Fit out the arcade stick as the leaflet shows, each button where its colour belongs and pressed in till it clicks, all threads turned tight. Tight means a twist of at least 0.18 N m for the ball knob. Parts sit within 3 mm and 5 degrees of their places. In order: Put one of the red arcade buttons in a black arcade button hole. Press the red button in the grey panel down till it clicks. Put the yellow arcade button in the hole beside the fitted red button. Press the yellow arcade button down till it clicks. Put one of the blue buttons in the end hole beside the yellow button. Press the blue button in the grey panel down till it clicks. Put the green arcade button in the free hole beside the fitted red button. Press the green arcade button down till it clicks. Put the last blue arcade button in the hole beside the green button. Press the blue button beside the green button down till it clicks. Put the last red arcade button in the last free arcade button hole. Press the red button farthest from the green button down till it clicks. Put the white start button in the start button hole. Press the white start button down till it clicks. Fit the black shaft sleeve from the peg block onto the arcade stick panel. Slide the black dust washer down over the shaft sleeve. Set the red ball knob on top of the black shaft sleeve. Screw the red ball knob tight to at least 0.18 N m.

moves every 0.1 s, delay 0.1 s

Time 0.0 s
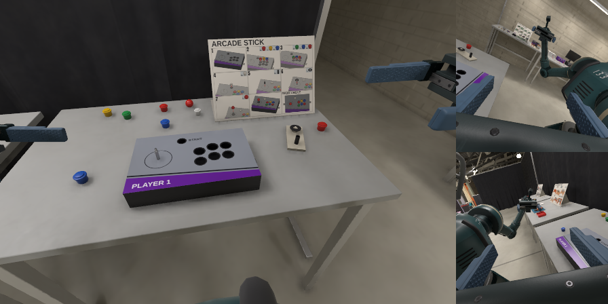C541 R546528308400507498498503600110e607586268 L438543301599507510512473404110e386595244

hold
L505501502498501502500
L511503506496502504500
L519505510493503507500
L527506514490503510500
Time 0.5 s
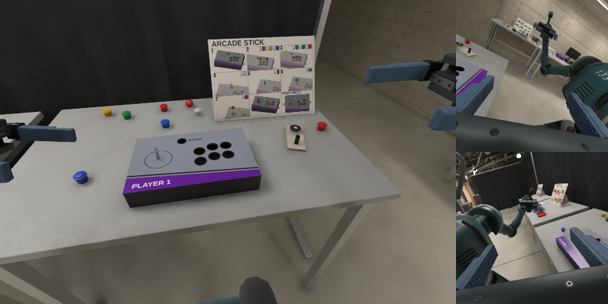C541 R546528308400507498498503600110e607586268 L443544304599514506511468406110e383590247

L530507515490503513500
L530508514490502515500
L527507513491499515500
L522506511493497513500e482449514
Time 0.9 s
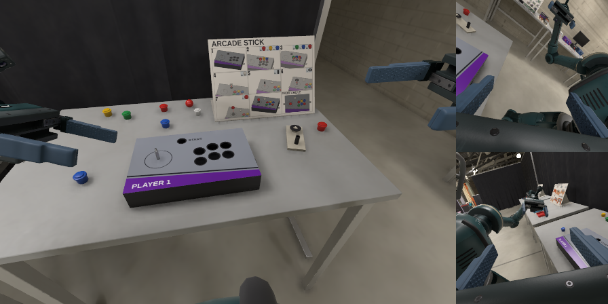C541 R546528308400507498498503600110e607586267 L457548311593537500518456412110e373572256

L519505510494497513500e487451515
L516505510495496513500e498471522
L514504511496494513500e508496529
L513504512497493513500e514505534
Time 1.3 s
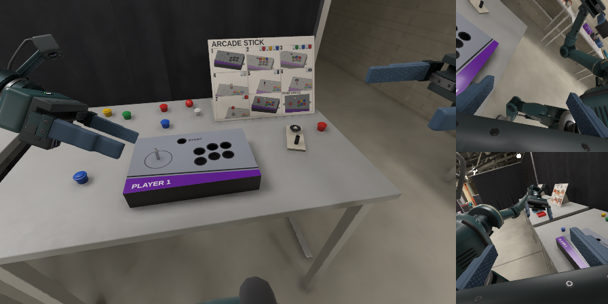C541 R546528308400507498498503600110e607586268 L462550315585553503531454417110e372559266

L512505512497492514500
L511505513498490515500
L508504514499488515500
L505503514500487514500
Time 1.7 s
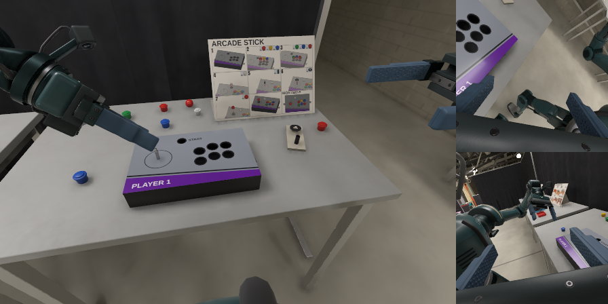C541 R546528308400507498498503600110e607586268 L467552321570570512553460425110e378558280

L502502514501487513500
L499501514501486511500
L497500515502485511500
L495499515503485510500
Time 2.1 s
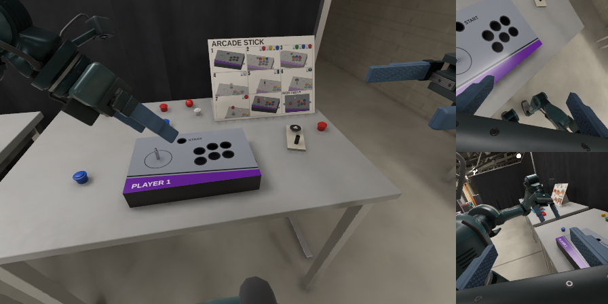C541 R546528308400507498498503600110e607586268 L466552328550582528576474441110e384554289

L494498515504485509500
L492497515505485508500
L490495515505484508500
L488494515506484507500
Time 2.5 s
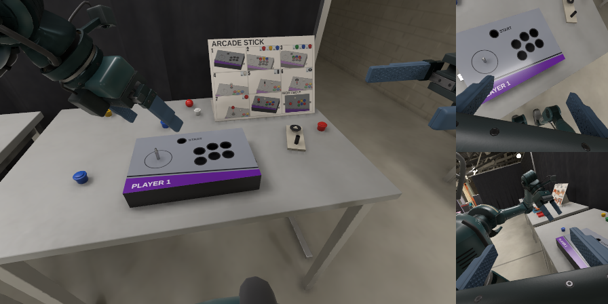C541 R546528308400507498498503600110e607586268 L463551334533584542589486457110e387550294

L487493515506484506500e503485504
L486492514507484505500e500483501
L485490513508485504500e500485500
L487491511506487504500e498487500
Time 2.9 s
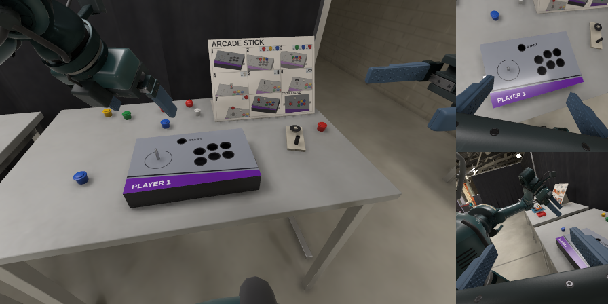C541 R546528308400507498498503600110e607586267 L457548340515581556598496479110e387544295

L489493509505490503500e499489500
L493496505503494501500e499493498
Le499496498
hold
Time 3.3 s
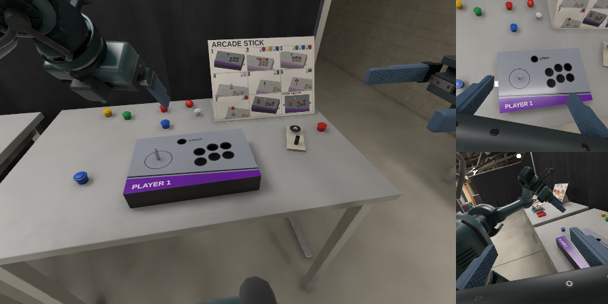C541 R546528308400507498498503600110e607586267 L453546342507579561599500489110e387540295

hold
hold
B502502501
B507507504
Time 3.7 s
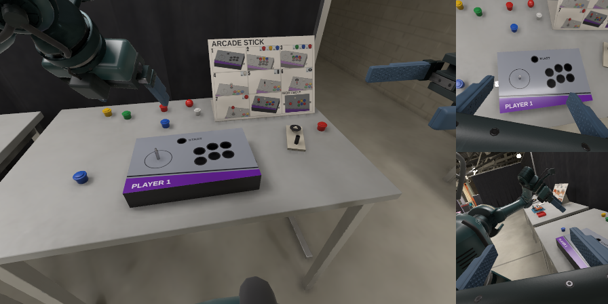C541 R546528308400507498498503600110e607586268 L453545342507579561599500489110e387540295

L500500501500500500500 B514513509
B521520514
B527526517
B531531519
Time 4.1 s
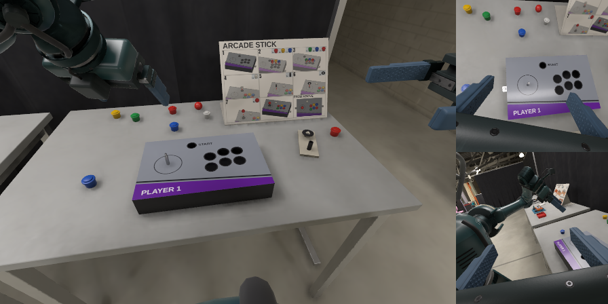C541 R546528308400507498498503600110e607586268 L454545342507579561599500489110e387540295

B534533521
B534533522
B533532521
B530530519
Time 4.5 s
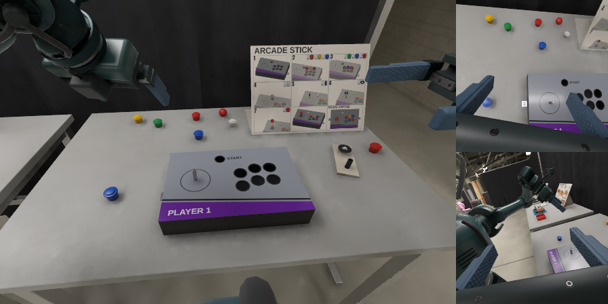C541 R546528308400507498498503600110e607586267 L454545342507579561599500489110e387540295

B526526517
L500500499 B521521514
B514514509
B507507505
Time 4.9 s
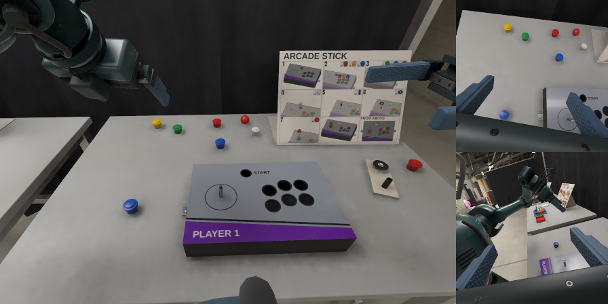C541 R546528308400507498498504600110e608586267 L454546342507579561599499489110e387540294

hold
hold
hold
hold
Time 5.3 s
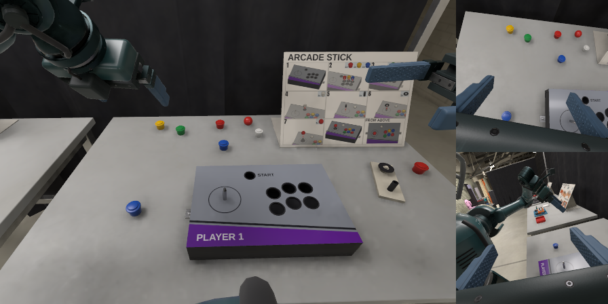C541 R546528308400507498498503600110e607586268 L453545342507579561599500489110e387540295

R501501501500501500460 L499501502500500500460
R506504504499503499460 L498506508500500500460
R511508508497507498460 L496512517501499500460
R517514513496511497460 L494518527501499500460
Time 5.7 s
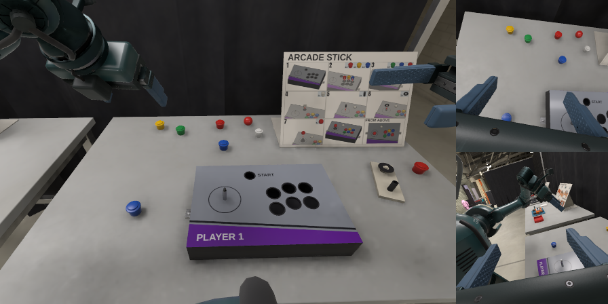C541 R549530310400509503503506600090e609586265 L452548346506579561599500490092e387542294

R522517516495514497500 L492523534501498500500
R526519518494516497500 L491527539502498500500
R527520518494516496500 L491528541502498500500
R527520518494516496500 L491527541502498500500
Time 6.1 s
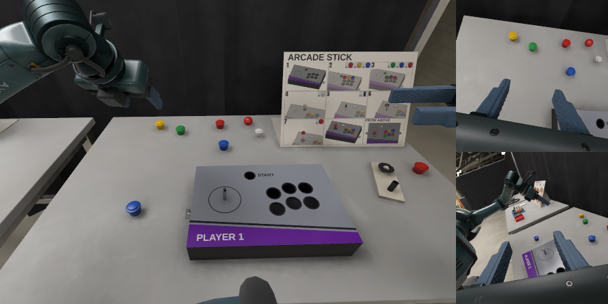C541 R559538318404515524526513596059e614587256 L448559362505578563600500493061e387547294

R527521519494517496500 L491528542502498500500
R528521519494517496500 L491528542502499500500
R528520518494516496500 L491527541502499500500
R528520518494516496500 L491527541503498500500
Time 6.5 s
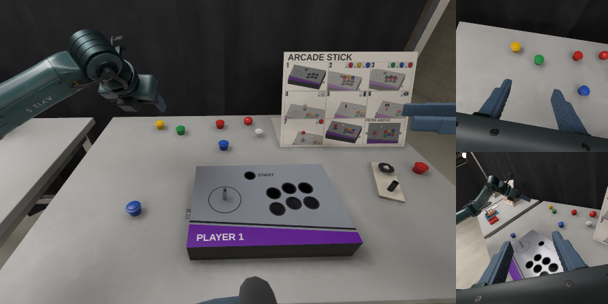C541 R571547326414524546550519584059e617586247 L444571381503576565600500495061e391553297

R528521518494517496500e504500487 L491528541503498500500
R528521518494517496500e503500488 L491528541502498500500
R529520517494517496500e504497489 L491527541502498500500
R529520517494517496500 L492527541502498500500
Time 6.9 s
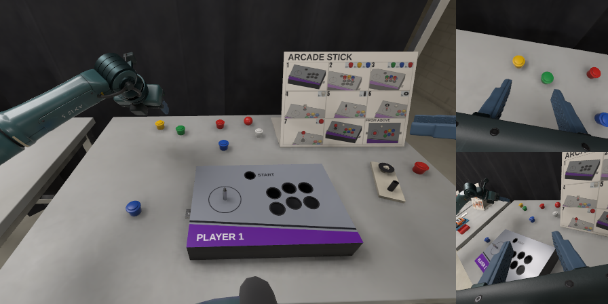C541 R584557334430534563571522567059e619586242 L439583399501575567600500498061e398557302

R529521517494516496500 L492528541502498500500
R529521517494516496500 L492527539502498500500
R529521516494517496500 L493526534502499500500
R530520515494517496500 L496523521502499500500
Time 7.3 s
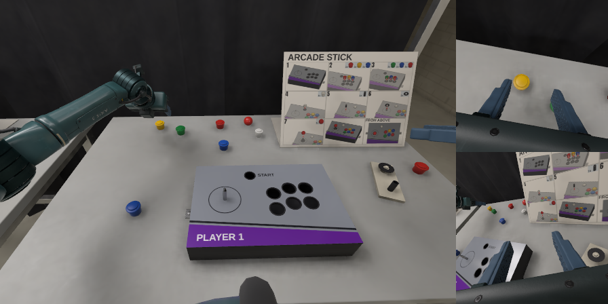C541 R597566341450544575586523545059e621584238 L435595416499573568600501501061e410560308

R530520515494517496500 L498520509502499499500
R530521515494517496500 L500511503
R530520516494517496500e501497505
R530520515494517497500 L501500500
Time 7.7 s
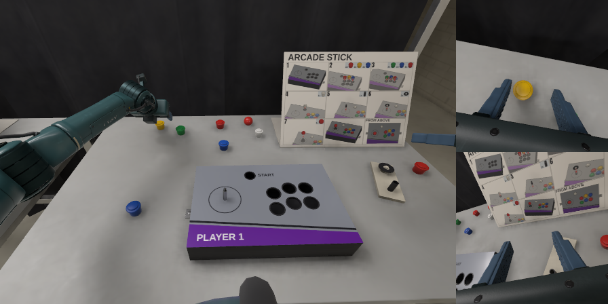C541 R610575348473554580596520519059e622582239 L434601418499572569600500502061e412562309

R530520514494517497500
R530520514494516496500
R530520514494517496500
R530520513494517496500
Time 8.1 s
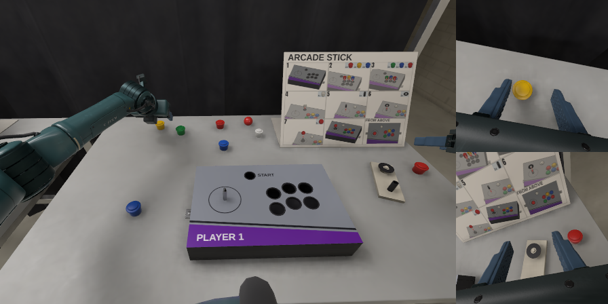C541 R623584355496562579599515492059e622581243 L434601418499572569600500502061e412562309

R530521513494517496500
R529521513494517496500
R528520512493517496500
R523520508494516496500
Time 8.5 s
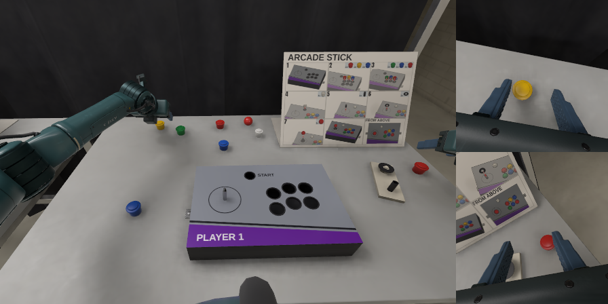C541 R637594361522569568593506464059e620581252 L434601418499572569600500502061e412562309

R516520505495515497500
R508517502496512498500
R503512500497508498500
R500506499498504498500
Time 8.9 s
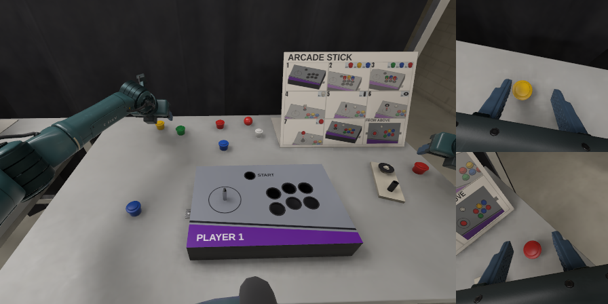C541 R640601362534572561587501450059e616582257 L434601418499572569600500502061e412562309

hold
R500500500
hold
R500501501
R498506504500500501500
R497511506
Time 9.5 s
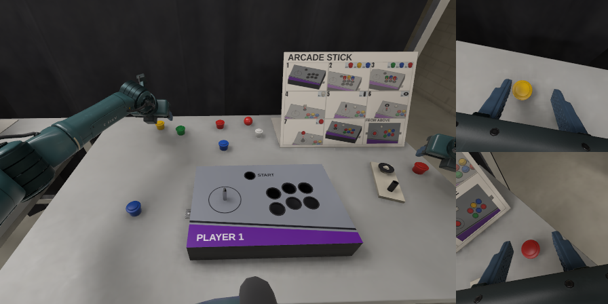C541 R640601362536572560586500449059e616583258 L434601418499572569600500502061e412562309

R497515506
R498516504
R499515501
R500513500
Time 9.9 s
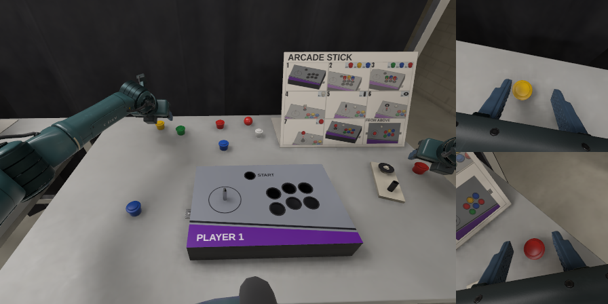C541 R639609365535572560586500449059e614585259 L434601418499572569600500502061e412562309

R500508500
R500503500
hold
R500500500500500500460
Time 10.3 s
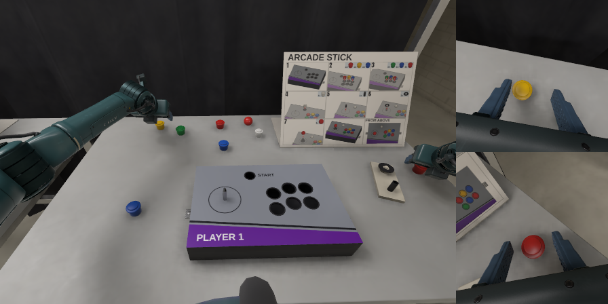C541 R639611364535572560586500449059e613586258 L434601418499572569600500502061e412562309

R500499500500500500460
R500500500500500500460
R500500500500500500460
R500500500500500500460
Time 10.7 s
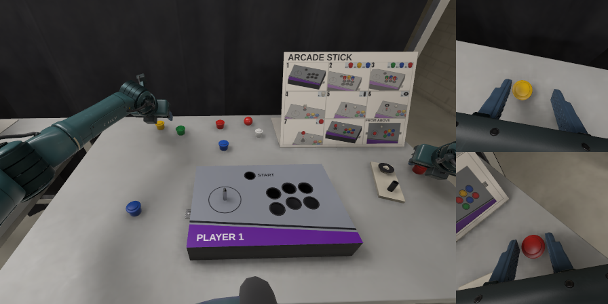C541 R639611364535572560586500449033e613586258 L434601418499572569600500502061e412562309

hold
hold
hold
R500488500
R499475499
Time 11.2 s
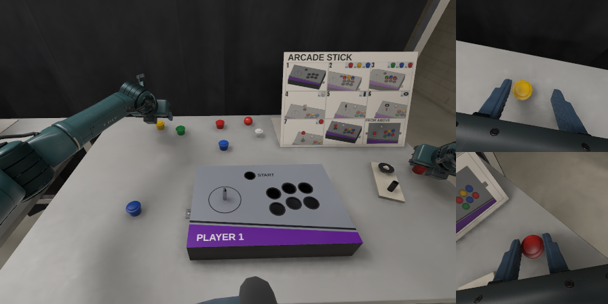C541 R639609364535572560586500449033e614585258 L434601418499572569600500502061e412562309

R492464497e503493505
R482459494500499500500
R468466490500492500500
R456477486500485500500
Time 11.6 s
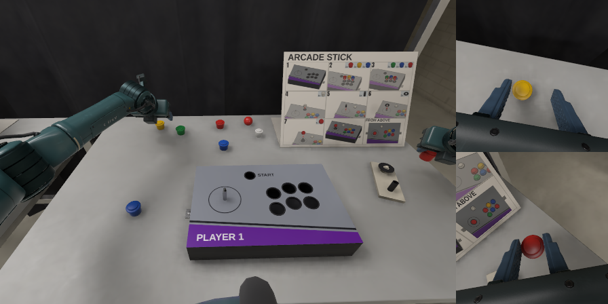C541 R631593362532572562588500453033e616582258 L434601418499572569600500502061e412562309

R449490484499484500500
R446497483499484500500
R444500482499484500500
R444500482500485500500e497508491
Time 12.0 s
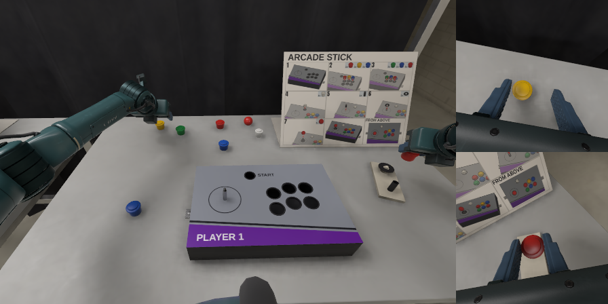C541 R605589353515572568598500478033e618583252 L434601418499572569600500502061e412562309

R444500482500485500500e496509494
R445500482499485500500e496507497
R445501482499485501500
R444500482500484501500
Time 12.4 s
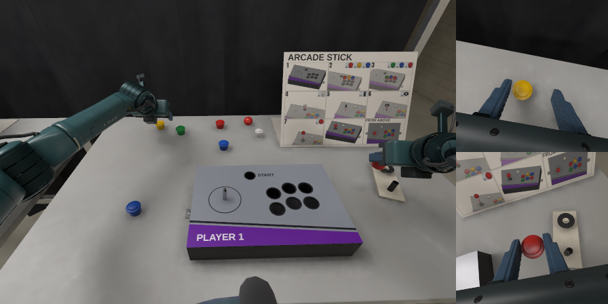C541 R585589345502572570600500497033e616587251 L434601418499572569600500502061e412562309

R444500481499484500500
R445500481499485500500
R445499481500485500500
R445499481500485500500
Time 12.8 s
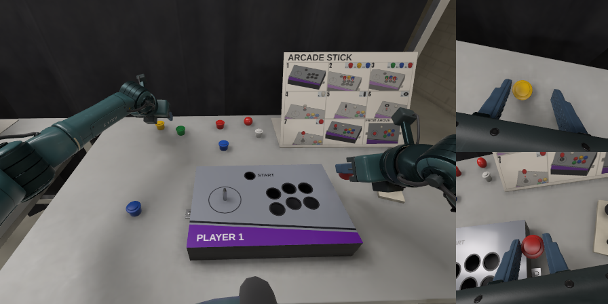C541 R560588337486572568598500521033e612590254 L434601418499572569600500502061e412562309

R445499481500485500500
R446500481499485501500
R448501481499485501500
R453504482500485500500
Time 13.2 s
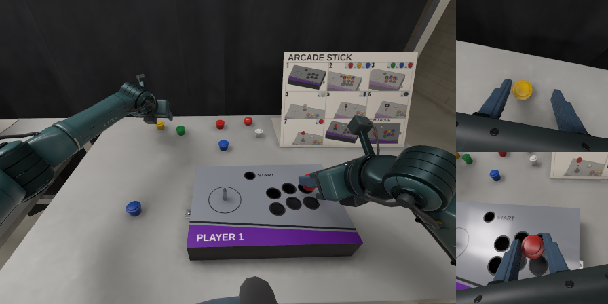C541 R534588327469572562590500545033e604594262 L434601418499572569600500502061e412562309

R469510488500488500500
R487514495500491500500
R497510499
R500503500500498500500
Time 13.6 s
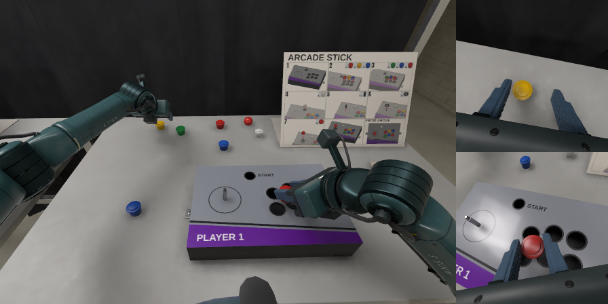C541 R528592324463572559584500554033e602596261 L434601418499572569600500502061e412562309

hold
hold
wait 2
R496500505
R493500509
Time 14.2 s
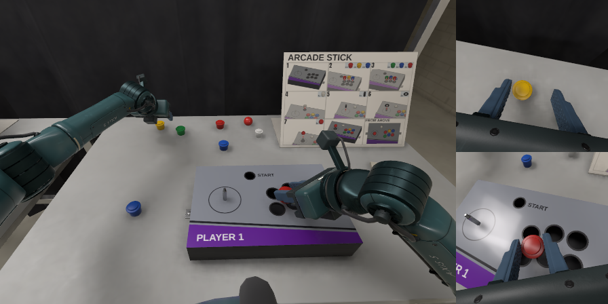C541 R528592325462572558584500555033e602595262 L434601418499572569600500502061e412562309

R491500511
R492500512
R494503509
R495505506
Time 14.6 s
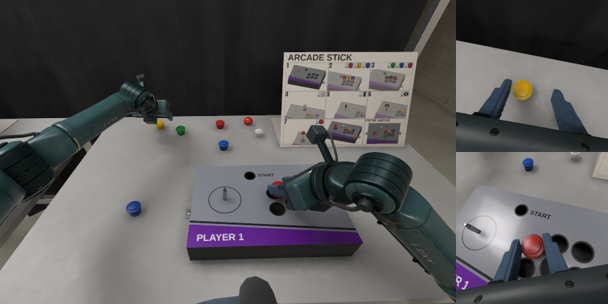C541 R524593330462572558584500555033e598596266 L434601418499572569600500502061e412562309

R497507503
R499508501
R501510500
R501511500
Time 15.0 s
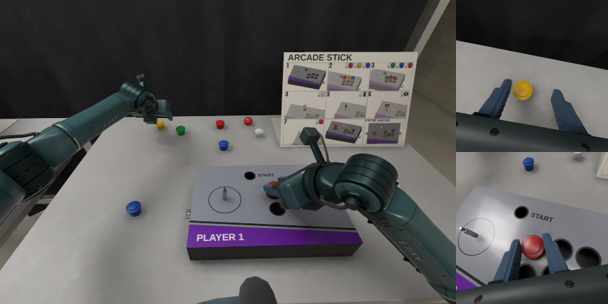C541 R523596331462572558584500555033e598597264 L434601418499572569600500502061e412562309

R500508500
hold
hold
hold
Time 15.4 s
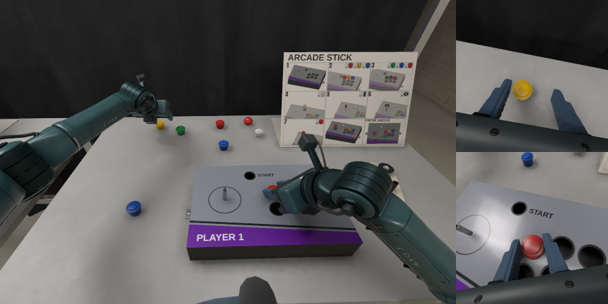C541 R523599331462572558584500555033e598598263 L434601418499572569600500502061e412562309

R500500499500500500510
R500500500500500500507
hold
R500500500
R500496500
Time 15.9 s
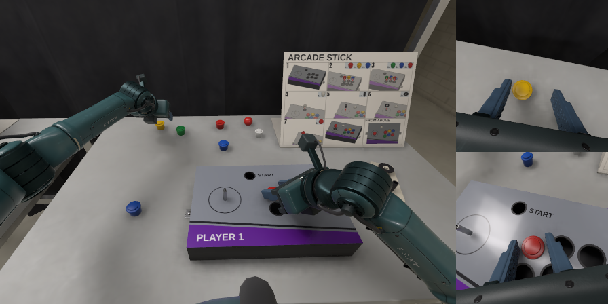C541 R523599331462572558584500555040e598598263 L434601418499572569600500502061e412562309

R500489500
R499488500
R499494500
hold
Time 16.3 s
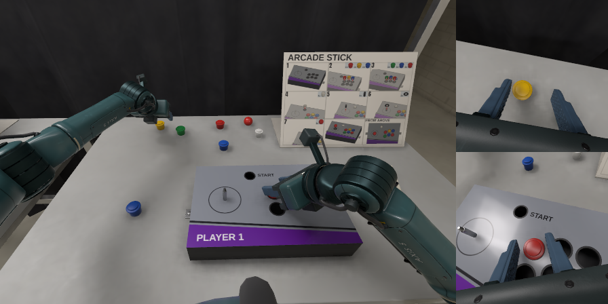C541 R523595331462572558584500555040e597596265 L434601418499572569600500502061e412562309

hold
R500500500500500500474
hold
hold
